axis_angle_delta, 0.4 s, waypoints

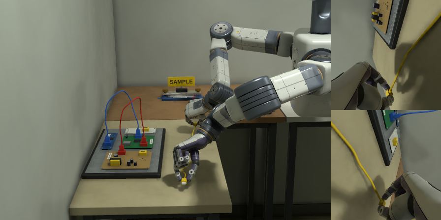R 494 -173 37, 2 -65 -76, 100 4 0, 4, tips 15 33 124, 16 61 125, 6 45 63, -10 43 56, -22 42 51. L 483 344 37, 0 65 -76, -100 -1 0, 3, tips 15 -34 124, 15 -60 126, 7 -44 63, -10 -41 57, -22 -42 51. Base. Camera 332 1670 678, 15 -94 -30, -99 -15 -3

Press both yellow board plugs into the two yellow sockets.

right position: 3.3 1.1 4.5; rotation: 1.00 0.08 0.06 16.2; gripper: 0.0; thumb: 0.0 0.6 -0.2; index: 0.1 -0.6 -0.2; middle: 0.0 0.0 0.1; ring: 0.0 -0.1 0.1; little: 0.0 -0.1 0.1
left position: 2.9 -3.1 4.5; rotation: -1.00 -0.09 0.03 16.3; gripper: 0.0; thumb: 0.0 -0.7 -0.2; index: 0.1 0.6 -0.2; middle: 0.0 0.0 0.1; ring: -0.1 -0.1 0.0; little: 0.0 0.0 0.1
